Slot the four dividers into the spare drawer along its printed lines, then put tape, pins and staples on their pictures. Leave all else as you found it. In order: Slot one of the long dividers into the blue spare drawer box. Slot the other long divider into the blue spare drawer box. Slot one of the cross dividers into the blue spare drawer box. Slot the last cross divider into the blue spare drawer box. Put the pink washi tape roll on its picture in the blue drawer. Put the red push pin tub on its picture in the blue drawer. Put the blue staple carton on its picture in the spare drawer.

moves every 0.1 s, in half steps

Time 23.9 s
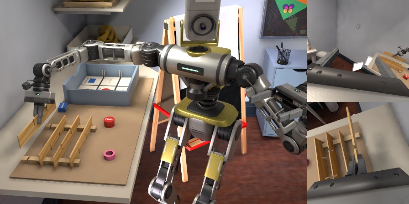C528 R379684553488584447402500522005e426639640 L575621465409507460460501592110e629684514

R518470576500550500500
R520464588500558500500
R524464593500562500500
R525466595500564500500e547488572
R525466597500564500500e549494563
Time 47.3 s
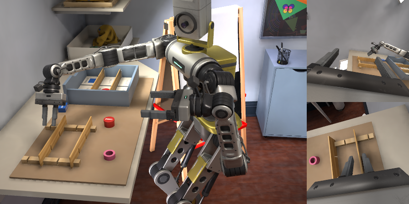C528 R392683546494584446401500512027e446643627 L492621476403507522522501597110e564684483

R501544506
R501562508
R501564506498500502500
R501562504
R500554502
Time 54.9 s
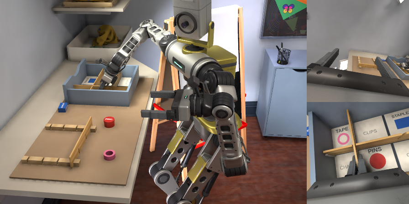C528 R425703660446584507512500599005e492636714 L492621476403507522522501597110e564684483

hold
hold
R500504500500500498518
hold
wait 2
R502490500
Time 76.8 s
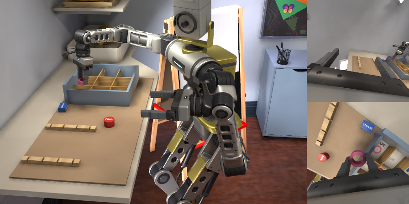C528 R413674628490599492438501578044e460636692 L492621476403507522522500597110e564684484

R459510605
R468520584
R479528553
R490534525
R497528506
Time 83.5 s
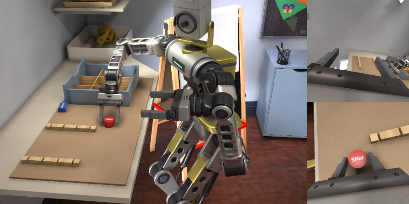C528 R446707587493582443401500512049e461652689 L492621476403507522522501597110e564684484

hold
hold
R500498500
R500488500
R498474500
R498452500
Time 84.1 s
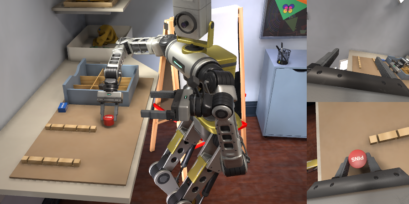C528 R446703587493582443401500512049e461651690 L492621476403507522522501597110e564684484

R500434500
R500428500e494468499
R502434500e494466499
R500452500e496482497
R500470500e498490500
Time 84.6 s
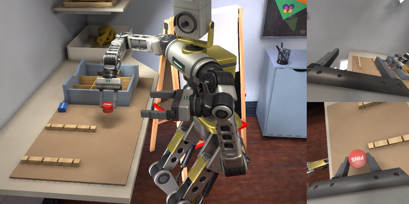C528 R446686587493582443401500512049e460645690 L492621476403507522522501597110e564684484

R500486500
hold
hold
hold
R498494514500508500500
R493484533500520500500
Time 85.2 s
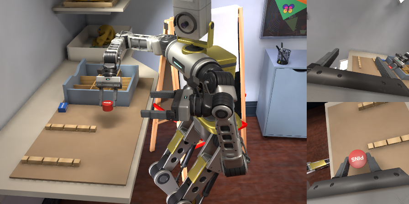C528 R446685588492582443401500514049e460643691 L492621476403507522522500597110e564684483

R486468561500536500500
R480456584500548500500
R478452598500556500500
R479454606500560500500
R478464612500562500500
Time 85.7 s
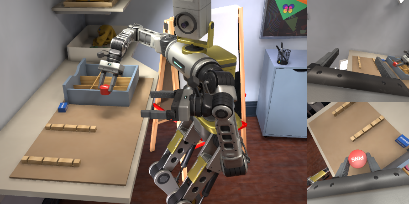C528 R442675608471582450414500551049e477637707 L492621476403507522522501597110e564684483

R480476614500562500500
R479490618500560500500
R478498622502560500500
R478504622502560500500
R480504622500562500500e574494516
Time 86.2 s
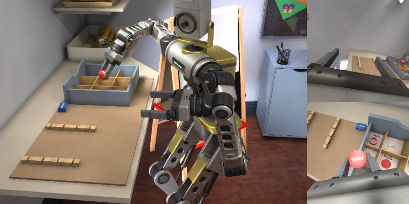C528 R435671643447582477461500592049e502633717 L492621476403507522522500597110e564684483

R482506625500562500500
R483506621500558500500
R486516601502550500500
R490526575502538500500
R495532542500520500500
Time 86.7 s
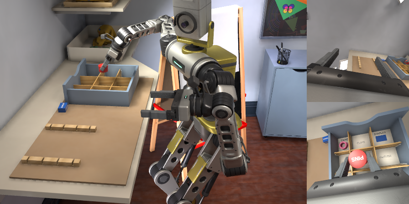C528 R431675672442582505509500600049e515631719 L492621476403507522522501597110e564684484

R499532516500506500500
R500520502
hold
R500500498500500500500
R500500498
hold
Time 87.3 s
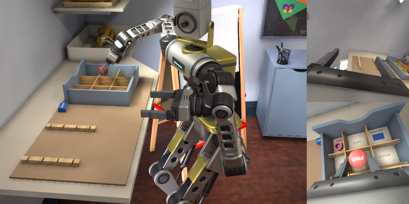C528 R431679674442582507512500599049e516630719 L492621476403507522522501597110e564684484

R500504500
R500518498
R500538498
R500566498
R500584500e480510499
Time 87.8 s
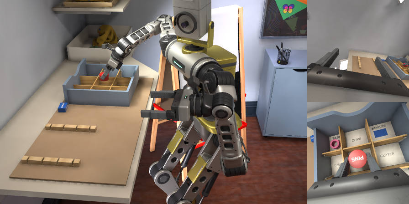C528 R431690674443582507512500599049e514630719 L492621476403507522522501597110e564684484

R500582500e474508498
R500568500500500500500e474504498
R502548500e482502499
R502530500e488506498
hold
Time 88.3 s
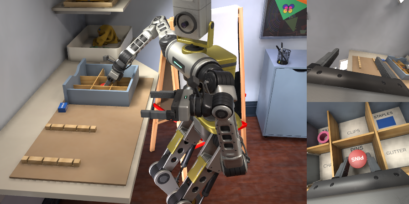C528 R431704674443582507512500599049e509632718 L492621476403507522522501597110e564684484

R500504500
R500500500
hold
R500500500500500498506
hold
hold
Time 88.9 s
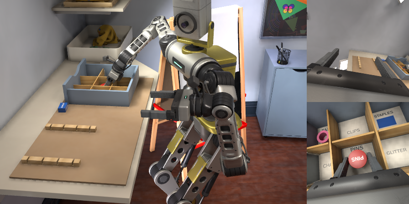C528 R431704674443582507512500599055e508632718 L492621476403507522522501597110e564684483

hold
R500498500
R500484500
R500462500
R500430500
R498404498500502500500
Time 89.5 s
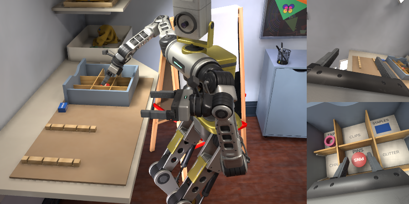C528 R431693674443582507512500599055e512631719 L492621476403507522522501597110e564684483

R491402491500508500500
R481414483500514500500
R463438468500528500500
R448462455502542500500
R438482443502550500500
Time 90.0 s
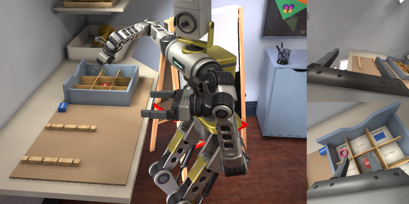C528 R422675666447582521536500593055e496634716 L492621476403507522522501597110e564684483

R435490437500556500500
R434496435500558502500e354520403
R434496433502558502500
R436500431502558500500
R438508429500556500500e410488380
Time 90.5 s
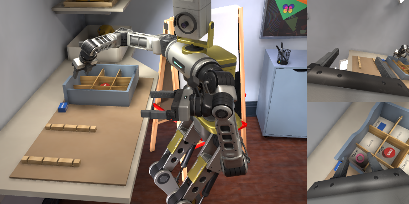C528 R406675650463582544576500565055e459640689 L492621476403507522522500597110e564684483

R438512431500556500500e429468377 Le500500500
R438512433502556502500e444462371
R445518438500550502500e459472378
R452518446500544502500e474478382
R459528453500538502500e484492386
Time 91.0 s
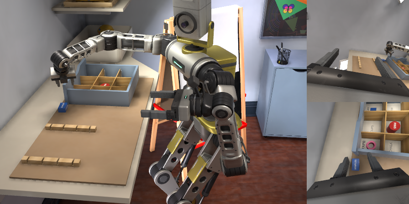C528 R390679631490581558599499517055e445632656 L492621476403507522522501597110e564684484

R466548462500528502500e494512402
R476566474498518502500
R487568490498508500500
R496552499
R498528502
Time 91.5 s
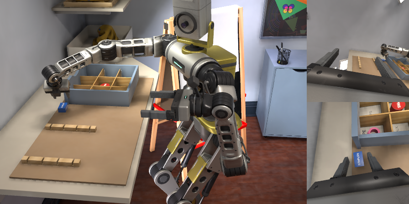C528 R386693627498581558600499505055e444638639 L492621476403507522522500597110e564684483

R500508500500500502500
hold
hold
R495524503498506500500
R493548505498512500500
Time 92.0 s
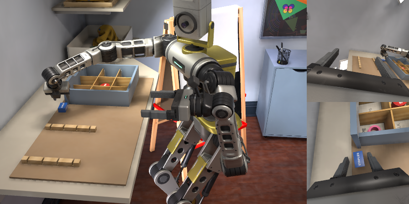C528 R385697627499582557600500502055e444640638 L492621476403507522522501597110e564684483

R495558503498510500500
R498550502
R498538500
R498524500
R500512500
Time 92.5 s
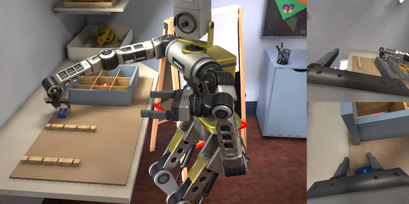C528 R385707627501582557600500498055e446647631 L492621476403507522522500597110e564684483

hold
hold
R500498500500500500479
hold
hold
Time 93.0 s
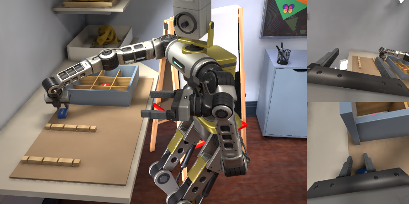C528 R385707628501582557600500499034e446647632 L492621476403507522522501597110e564684483

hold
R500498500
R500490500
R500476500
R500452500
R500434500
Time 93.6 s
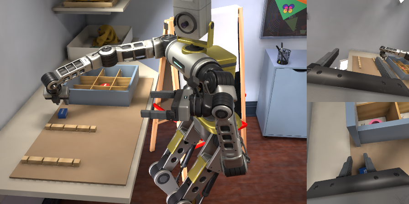C528 R385700627501582557600500499034e445644634 L492621476403507522522501597110e564684483

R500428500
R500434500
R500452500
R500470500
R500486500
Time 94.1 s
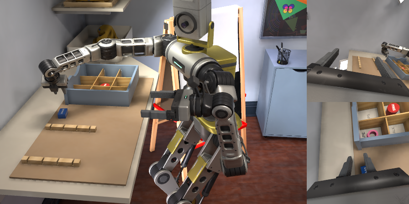C528 R385687627501582557600500499034e444636636 L492621476403507522522500597110e564684483

hold
hold
hold
R500502498500492500540
R501504496500482500540
R499506492500466500536
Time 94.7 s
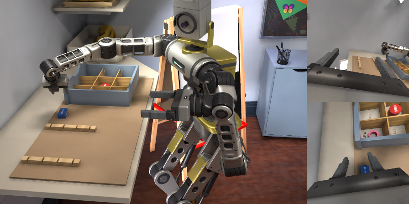C528 R385687627497582557600500505073e444635639 L492621476403507522522500597110e564684483

R500508488500454500500
R500508486500446500500
R501508484500444500500
R501508480500444500500
R501510480500442500500
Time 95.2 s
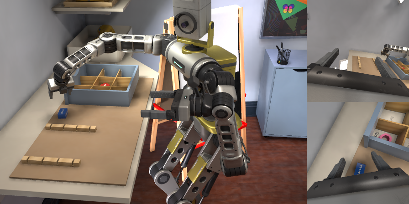C528 R385689623470582549586500551078e444633653 L492621476403507522522501597110e564684483

R501510480500442500500
R501510480500444500500
R502510478498444500500
R504510478498442500500
R505508479500442500500
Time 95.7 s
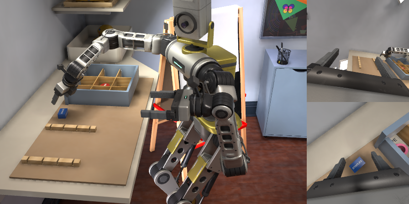C528 R385691618451582529551501586078e447633665 L492621476403507522522500597110e564684483

R506508477500444500500
R505508479500450500500e513496534
R505508483500456500500
R502504488500468500500
R503504492498482500500
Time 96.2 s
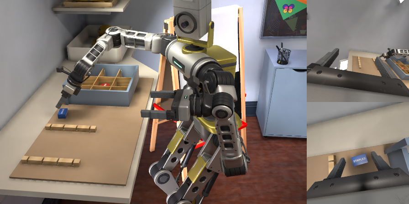C528 R387693612443582504507500600078e450633674 L492621476403507522522501597110e564684484

R503502496498492500500
hold
hold
R498524502502500500500
R497548504
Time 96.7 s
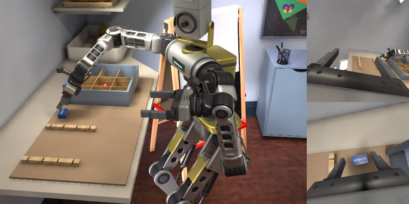C528 R387694612442582500501501600078e450634674 L492621476403507522522500597110e564684484

R500558502
R500550500500500500500
R500538500
R500524500
R500512500
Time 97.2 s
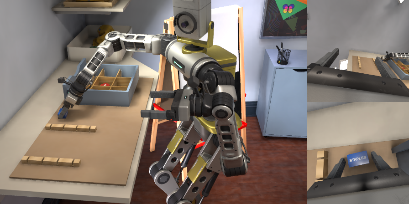C528 R387707612443582500501500600078e449639673 L492621476403507522522500597110e564684484

hold
hold
R500498500500500500477
hold
hold
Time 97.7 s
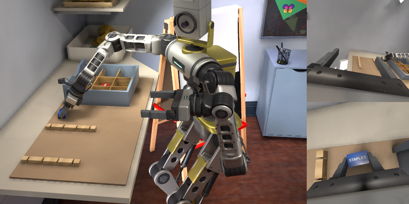C528 R387708612443582500501500600058e449639673 L492621476403507522522501597110e564684484

hold
R500498500
R500488500
R500474500
R500452500e501474508
R500434500e503466507
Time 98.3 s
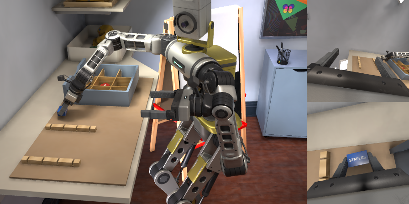C528 R387702612443582500501500600058e450637674 L492621476403507522522500597110e564683484

R500428500e505466509
R500434500
R500452500
R500470500
R500486500
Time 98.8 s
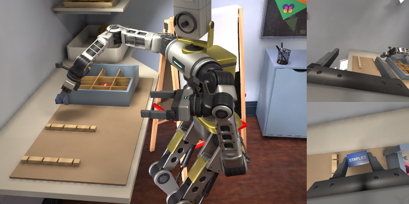C528 R387687612443582500501500600058e451630675 L492621476403507522522500597110e564684484

hold
R500500500
hold
R502498502
R504494515
R507486532
R513472559500502500500
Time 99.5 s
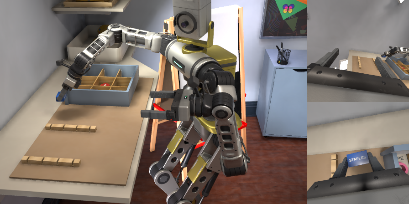C528 R388685615443582500501500600058e452630678 L492621476403507522522500597110e564684484

R517460582500504500500
R521456599500504500500
R524456605500504500500
R525462607
R525470609500504500500
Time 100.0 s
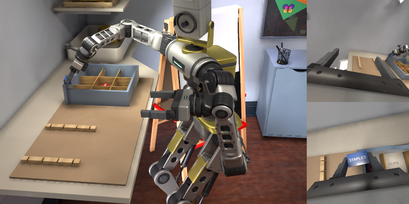C528 R394674641442582502504500600058e467630699 L492621476403507522522501597110e564684484

R525482611
R524494613500504498500
R526500616500504498500
R526502616500504500500
R526504616500504500500e580528531
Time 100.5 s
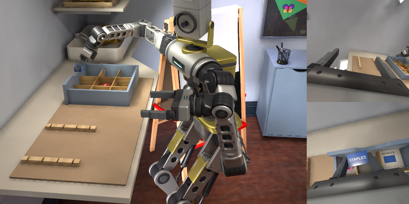C528 R400672669443582504507500600058e489636713 L492621476403507522522500597110e564684484

R526504616502506500500e575532524
R526504616e570528519
R525506611500504500500e559526512
R522516593500504500500
R514526565
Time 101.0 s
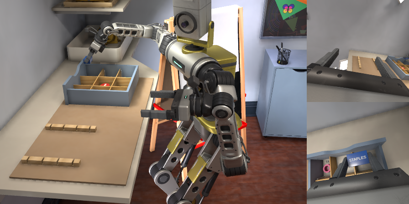C528 R407674702443582506511501599058e507643718 L492620476403507522522501597110e564683484

R509534534
R502532511
R500518500
hold
R500500500
hold
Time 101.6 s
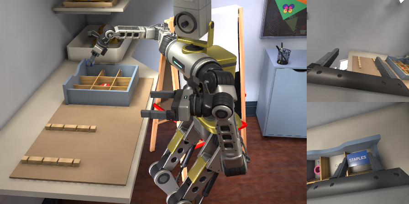C528 R408680706443582506511500599058e510644718 L492621476403507522522500597110e564684484

R500502500
R501518496500502500500
R499538494
R499564496
R500584498e498502500
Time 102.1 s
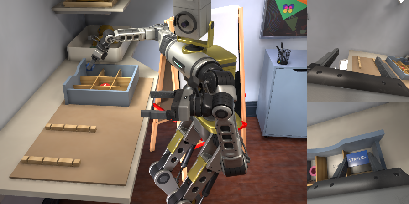C528 R408689705443582507512500599058e510643718 L492621476403507522522500597110e564684484

R502584500e494502499
R500568500e492500499
R500546500
R500528498
R500514500
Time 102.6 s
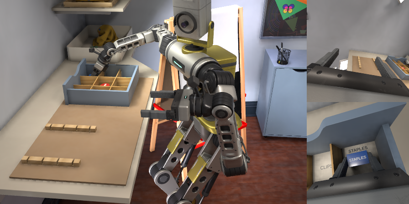C528 R408705705443582507512500599058e508643718 L492621476403507522522501597110e564684484

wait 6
R500498500
hold
hold
hold
R500500500500500500506
hold
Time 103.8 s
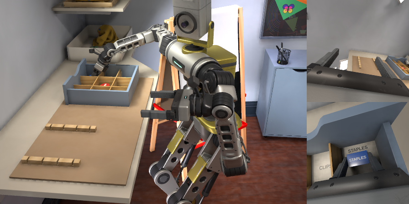C528 R408705705443582507512500599058e508643718 L492621476403507522522500597110e564684484

hold
hold
R500492500
R500476500
R500450500
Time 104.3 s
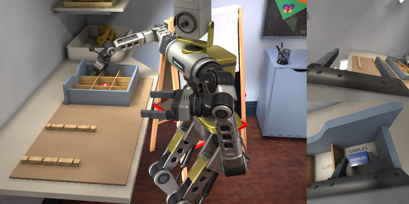C528 R408702705443582507512500599064e508643718 L492621476403507522522501597110e564684484

R500420500
R504402499e512504502
R512398498e508512499
R530406493500500498540
R549420488500502500540
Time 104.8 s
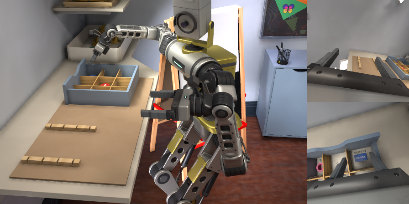C528 R413676704443582507512500599084e512645718 L492621476403507522522501597110e564683484

R571436485500502500540
R586446481500502500511
R597454479500504500500e560528493
R599456477
R599456477500502500500
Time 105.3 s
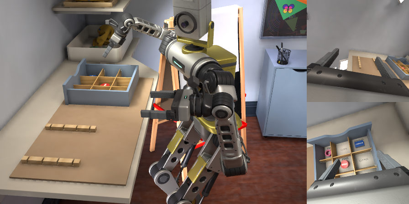C528 R437662699443582509515500599110e527651717 L492621476403507522522501597110e564684484

R599456477500502498500
R599456477498504498500e542524489
R599456477e547516487
R593460478498502500500e551496484
R582464481e543496487
